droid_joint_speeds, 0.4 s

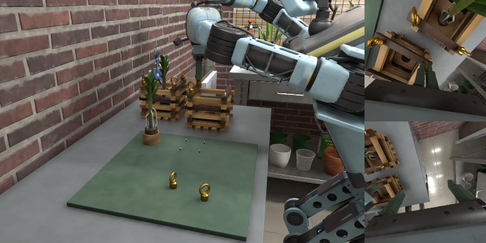R joints 158 41 -104 80 -64 106 -140, 534 -284 287, 0 0 -100, 0 -100 0, 110. L joints 136 -2 -87 65 -77 98 -92, 531 -63 165, 0 0 -100, 33 -94 0, 6. Torso joints 357. Base. Camera 253 1067 433, 27 -89 -36, -96 -29 0

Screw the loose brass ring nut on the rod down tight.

[0.00, 0.00, 0.00, 0.00, 0.00, 0.00, 0.00, 0.00, -0.01, 0.01, 0.03, 0.02, -0.02, 0.01, -0.36, 1.00, 0.000, 0.000, 0.000, 0.000]
